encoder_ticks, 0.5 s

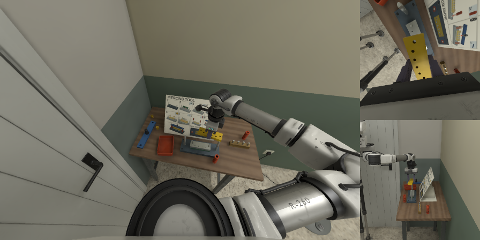R joints 83 98 -93 123 -85 83 -29, 617 -155 189, 0 -1 -100, 93 -38 0, 41. Torso joints 610. Base. Head 0 49. Camera 249 0 712, 66 0 -75, 0 -100 0
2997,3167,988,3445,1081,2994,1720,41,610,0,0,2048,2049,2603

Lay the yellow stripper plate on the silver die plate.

2930,3106,884,3439,972,2934,1660,31,610,0,0,2048,2049,2603
